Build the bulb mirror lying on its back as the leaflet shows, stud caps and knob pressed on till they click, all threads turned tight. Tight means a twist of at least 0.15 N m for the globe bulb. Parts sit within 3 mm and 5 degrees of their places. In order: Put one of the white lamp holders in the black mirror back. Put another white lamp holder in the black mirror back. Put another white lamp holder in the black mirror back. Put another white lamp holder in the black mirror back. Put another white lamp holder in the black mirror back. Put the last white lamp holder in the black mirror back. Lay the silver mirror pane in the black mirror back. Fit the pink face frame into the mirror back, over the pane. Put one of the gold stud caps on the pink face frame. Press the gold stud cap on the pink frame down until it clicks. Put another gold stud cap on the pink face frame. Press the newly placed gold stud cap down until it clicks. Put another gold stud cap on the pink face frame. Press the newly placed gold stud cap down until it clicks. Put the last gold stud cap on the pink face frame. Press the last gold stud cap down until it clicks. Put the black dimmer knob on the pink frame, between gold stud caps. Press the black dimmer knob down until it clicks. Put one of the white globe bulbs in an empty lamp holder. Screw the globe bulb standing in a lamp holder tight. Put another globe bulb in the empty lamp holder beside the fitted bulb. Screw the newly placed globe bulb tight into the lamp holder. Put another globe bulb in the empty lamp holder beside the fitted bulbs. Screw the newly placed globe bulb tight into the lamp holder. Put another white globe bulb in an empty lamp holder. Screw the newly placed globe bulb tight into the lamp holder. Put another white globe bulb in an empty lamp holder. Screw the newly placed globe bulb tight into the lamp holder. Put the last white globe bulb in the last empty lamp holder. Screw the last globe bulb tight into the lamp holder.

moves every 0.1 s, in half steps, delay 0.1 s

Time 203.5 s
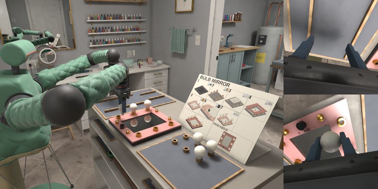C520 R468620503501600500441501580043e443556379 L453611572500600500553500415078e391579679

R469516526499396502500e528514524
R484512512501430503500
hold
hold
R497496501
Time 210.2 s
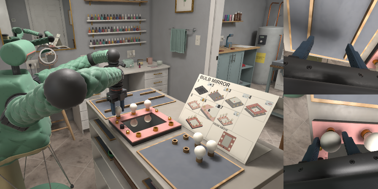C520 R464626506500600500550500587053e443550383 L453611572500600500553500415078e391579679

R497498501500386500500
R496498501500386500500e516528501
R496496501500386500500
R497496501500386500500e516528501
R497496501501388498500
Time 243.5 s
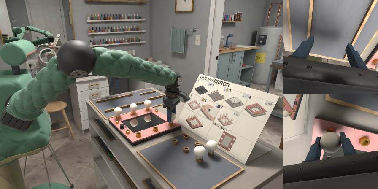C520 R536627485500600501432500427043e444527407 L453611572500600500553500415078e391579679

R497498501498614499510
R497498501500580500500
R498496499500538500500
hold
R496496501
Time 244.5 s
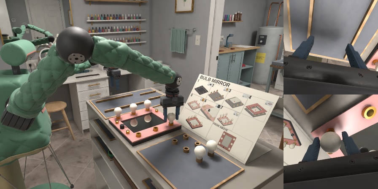C520 R536627485500600500403500476053e442521414 L453611572500600500553500415078e391579679

R498496499500408500500
R498498499500386500500
R498498499500384500500
R497496501500386500500
R495496503500384500500
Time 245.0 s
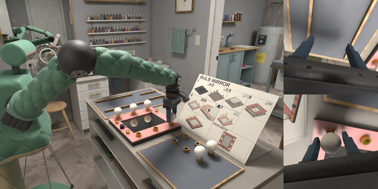C520 R537627484500600500462500407053e446532403 L453611572500600500553500415078e391579679

R497494503500384500500
R497496501500386500500
R498496499500384500500
R496498499500384500500
R497496501500386500500
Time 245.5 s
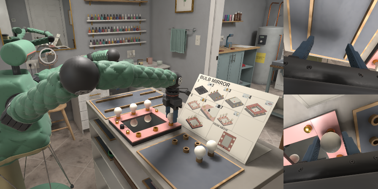C520 R536627484500600500562500422053e449543396 L453611572500600500553500415078e390579679

R497496501500388500500
R497496501500386500500
R496498501500386500500
R497496501501384498500
R497498501500384500500
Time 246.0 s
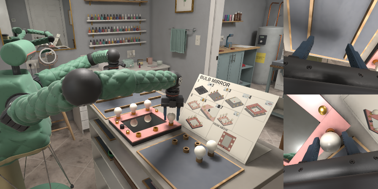C520 R536627485500600500599500514053e451551392 L453611572500600500553500415078e390579679

R497496501500384500500
R497496501500384500500
R496496501500386500500
R496496501500386500500e516530503
R497496501500384500500
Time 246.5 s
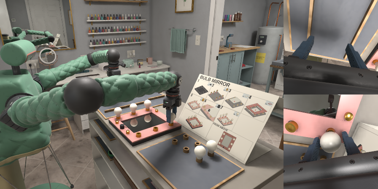C520 R536627485500600500538500592053e452557390 L453611572500600500553500415078e390579679

R498496499500384500500
R497496501501384498500
R497496501501392498500
R496496501500432500500e514516509
hold
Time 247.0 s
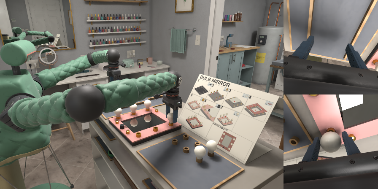C520 R536627485500600500449500586053e453561389 L453611572500600500553500415078e390579679

R497498501500496500500
R497496501500500500485
hold
hold
R497496501
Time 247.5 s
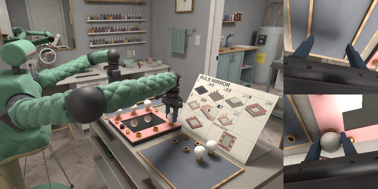C520 R536627484500600500448500585043e453561389 L453611572500600500553500415078e390579679

R497496501500508500500
R497496501500546500500
R497496501500588500500e508492515
R497496501501612498500
R497496501501614498500
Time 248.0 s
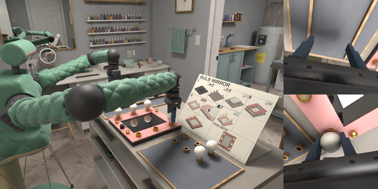C520 R536627484500600500498500600043e453559389 L453611572500600500553500415078e390578679

R497496501500616500500
R497496501500614500500e508486521
R497496501500614500500
R497496501500616500500
R497496501500616500500
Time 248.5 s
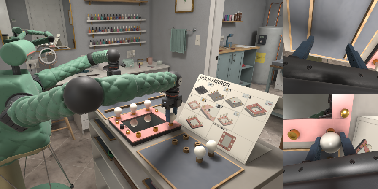C520 R536627484499600500585500552043e451553391 L453611572500600500553500415078e390579679

R497496501499616497500
R497496501499614497500e505482523
R497496501500614500500
R498496499500614500500
R498496499500616500500
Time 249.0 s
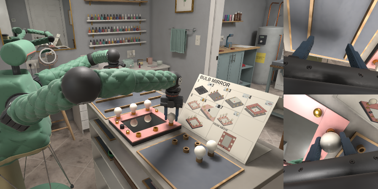C520 R536627485499600500588501452043e450546394 L453611572500600500553500415078e390579679

R497496501498614499500
R497496501498618499500
R497496501498614499500
R498496499501614498500
R498496499501614498500
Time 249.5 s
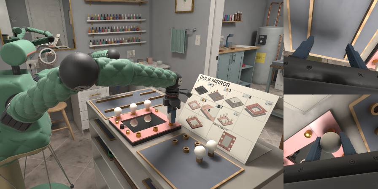C520 R536627485500600500502500400043e447536400 L453611572500600500553500415078e391579679

R498496499500614500500
R497496501498614499500
R497496501498614499500
R497496501500616500500
R497496501500608500510
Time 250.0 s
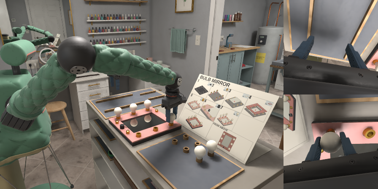C520 R536628485500600500415500448043e444525409 L453611572500600500553500415078e391579679

R497496501500570500500
hold
hold
R496496499
hold
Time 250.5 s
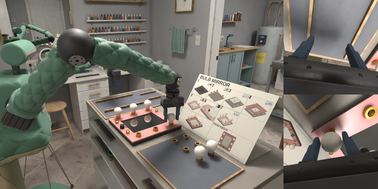C520 R537628484500600500403500476053e443522413 L453611572500600500553500415078e391579679

hold
hold
R497498501500454500500
R497498501500408500500e526546477
R498498499500390500500
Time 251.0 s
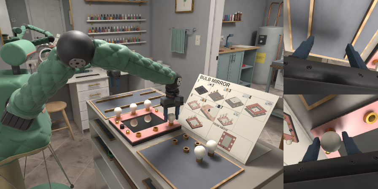C520 R536628485500600500416500446053e444526409 L453611572500600500553500415078e391579679

R497494501500388500500
R496496501500386500500
R496496501501384498500
R497496501500384500500
R497496501500384500500
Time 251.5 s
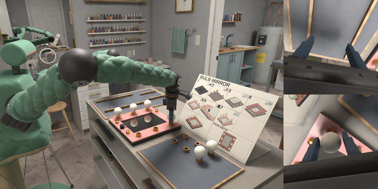C520 R536627485500600500503500400053e447538399 L453611572500600500553500415078e390579679

R497498501500384500500
R497496501500388500500
R497496501500384500500
R497496501500386500500
R496498501500388500500
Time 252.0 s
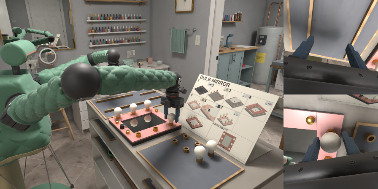C520 R536628485500600500588500453053e450547394 L453611572500600500553500415078e390579679

R497496501500384500500
R497496501500386500500
R498496499501386498500
R496496501501386498500
R496496501500384500500
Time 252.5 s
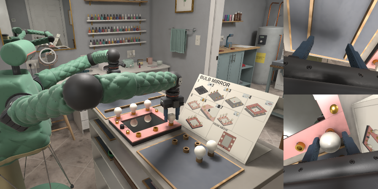C520 R536628484500600500585500553053e451554391 L453611572500600500553500415078e390579679

R497496501500386500500e518530504
R497498501500386500500
R497498501500386500500
R497496501500392500500
R497496501500430500500
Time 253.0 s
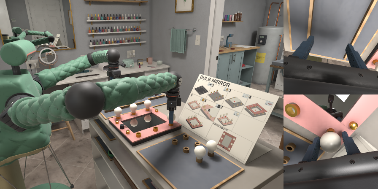C520 R536628485500600500498500600053e453559389 L453611572500600500553500415078e390579679

hold
hold
R496496501501500498485
hold
hold
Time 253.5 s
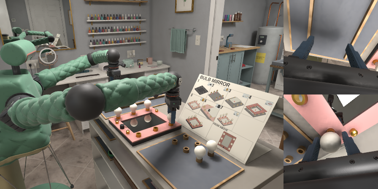C520 R536628485500600500486500599044e453560389 L453611572500600500553500415078e390579679

hold
R498496499500508500500
R497496501500548500500e512500516
R497496501500590500500
R497496501500608500500
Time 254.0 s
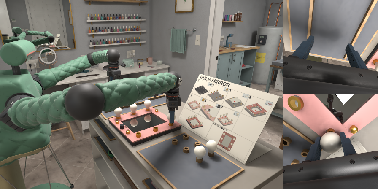C520 R536628485500600500519500598043e453559389 L453611572500600500553500415078e390579679

R497496501500614500500e508484521
R497496501498614499500
R497496501500614500500
R497496501500616500500
R498496499500614500500e505482523
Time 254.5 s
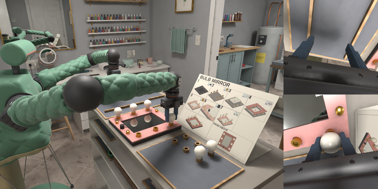C520 R536628485500600500594500533043e451552392 L453611572500600500553500415078e390579679

R497496501500616500500
R497496501500614500500
R497496501500614500500
R497496501500616500500
R497496501500616500500
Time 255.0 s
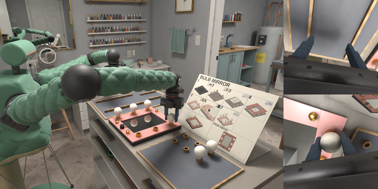C520 R536628485500600500576500435043e449545395 L453611572500600500553500415078e390579679

R497496501500616500500e503476528
R496496501500616500500
R496496501500612500500
R497496501500614500500
R497496501500616500500
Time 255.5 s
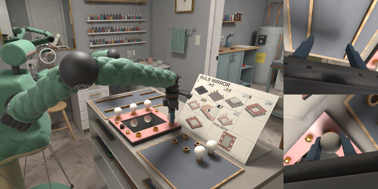C520 R536628484500600500482500402043e447535401 L453611572500600500553500415078e390579679

R497496501500616500500
R497496501501616498500
R497496501501614498500
R497496501500608500500
R497496501500572500500
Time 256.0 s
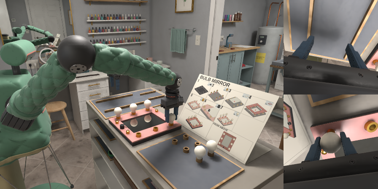C520 R536628485500600500407500464045e444524410 L453611572500600500553500415078e390579679

R497496501500530500493
hold
hold
hold
hold
R497496501498502499517
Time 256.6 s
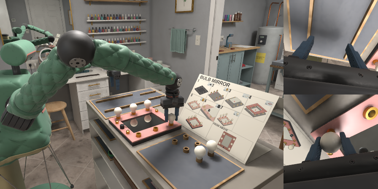C520 R536628485500600500403500475043e443523412 L453611572500600500553500415078e391579679

hold
hold
hold
R496482499
R496460501e509516490
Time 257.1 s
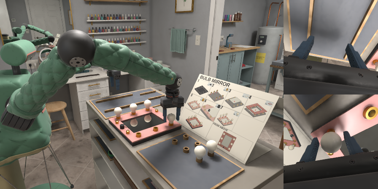C520 R536627484500600500403500476060e443523412 L453611572500600500553500415078e391579679

R499440496500496500500e510532468
R503436484500488500500e513548454
R507446473500478500500e516558451
R508466463500470500500e517558455
R510484457500464500500
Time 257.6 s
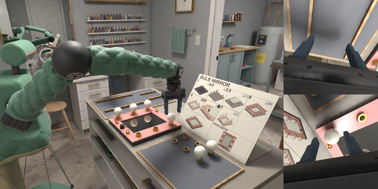C520 R538615479500600500407500463060e443533398 L453611572500600500553500415078e391579679

R512492456500462500500
R510494457500464500500
R510494457500464500500
R510494455500464500500
R511496453500462500500
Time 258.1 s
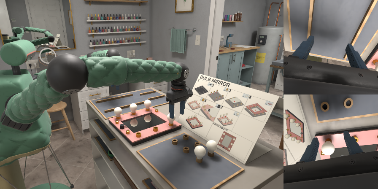C520 R541614467500600500425500434060e441540390 L453611572500600500553500415078e390579679

R513498454500462500500
R512496456498464499500
R510496457498464499500
R510494457500462500500
R511496453500464500500
